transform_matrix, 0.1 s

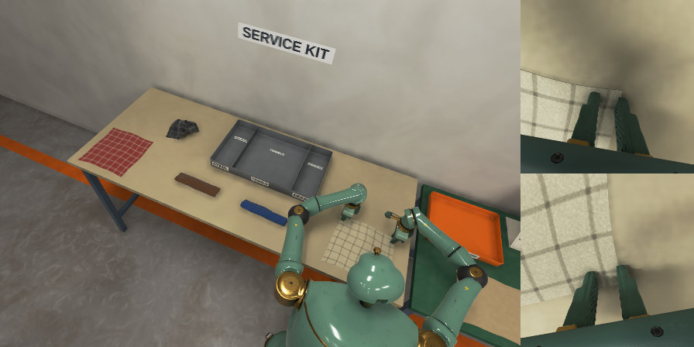R 614 -156 14, 0 0 -100, 100 -8 0, 22. L 637 93 14, 0 1 -100, 100 -6 0, 19. Base. Camera -253 277 1287, 59 18 -78, 37 -93 7
right matrix: 0.079 0.997 -0.001 0.614 0.997 -0.079 -0.005 -0.156 -0.005 0.000 -1.000 0.014; gripper: 0.022
left matrix: 0.064 0.998 0.002 0.637 0.998 -0.064 0.007 0.093 0.007 0.002 -1.000 0.014; gripper: 0.019
base: 0.000 0.000 0.000

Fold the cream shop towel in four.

right matrix: 0.079 0.997 -0.002 0.613 0.997 -0.079 -0.005 -0.156 -0.005 -0.002 -1.000 0.011; gripper: 0.015
left matrix: 0.064 0.998 0.001 0.636 0.998 -0.064 0.007 0.093 0.008 0.000 -1.000 0.012; gripper: 0.012
